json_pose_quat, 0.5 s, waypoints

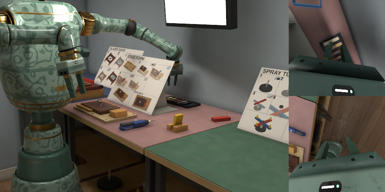R 432 -158 217, 22 8 -97, 26 -97 -2, 56. L 300 699 103, -21 28 -94, 79 62 0, 26. Base. Camera 1328 -978 486, -57 79 -23, 81 59 1
{"right": {"position": [0.432, -0.158, 0.217], "rotation": [0.025, -0.985, -0.129, -0.114], "gripper": 0.056}, "left": {"position": [0.300, 0.699, 0.103], "rotation": [0.159, -0.431, -0.885, -0.079], "gripper": 0.026}, "base": [0.000, 0.000, 0.000]}

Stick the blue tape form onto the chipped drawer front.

{"right": {"position": [0.432, -0.159, 0.217]}, "left": {"position": [0.150, 0.743, 0.079], "rotation": [0.178, -0.353, -0.916, -0.069]}}
